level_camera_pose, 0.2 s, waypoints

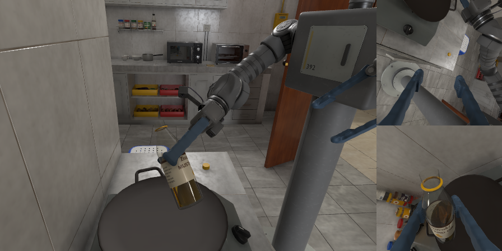R -35 268 413, -62 46 -64, -26 64 72, 52. L 310 168 426, -38 78 51, -23 -61 76, 70. Camera 569, 1 41 91, 100 -3 0
R491567353438546436474564572052 L578542357462578551477439576070

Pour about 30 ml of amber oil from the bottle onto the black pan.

R499568339442544431476572565047 L579542356466582546463443574070
